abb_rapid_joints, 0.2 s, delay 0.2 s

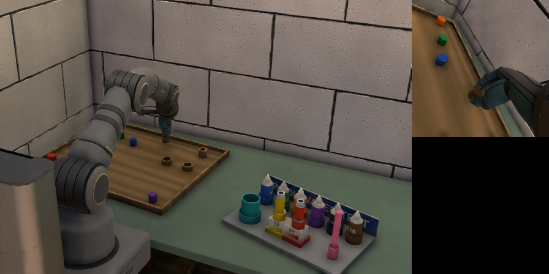R joints -4 55 7 63 9 26 -22, 672 126 916, 0 0 -100, 93 37 0, 16, tips 13 26 104, 20 54 106, 5 54 105. Torso joints 577. Base. Camera -744 -634 1692, 82 36 -44, 41 -91 2
MoveAbsJ [-4.5,55.3,6.5,62.8,8.9,26.5,-22.0], vmax, fine, tool0;
g_MoveTo 15.8;
Set_thumb [13.3,25.6,104.4];
Set_index [20.0,54.0,105.7];
Set_middle [5.1,53.8,105.3];
Set_torso [577.4];
Set_base [0.0,0.0,0.0];

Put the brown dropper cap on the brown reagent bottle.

MoveAbsJ [-1.3,48.5,5.9,71.7,9.7,24.2,-21.4], vmax, fine, tool0;
g_MoveTo 1.1;
Set_thumb [13.9,36.7,101.1];
Set_index [19.2,49.1,103.8];
Set_middle [5.0,48.3,103.4];
Set_base [-0.1,0.1,0.0];
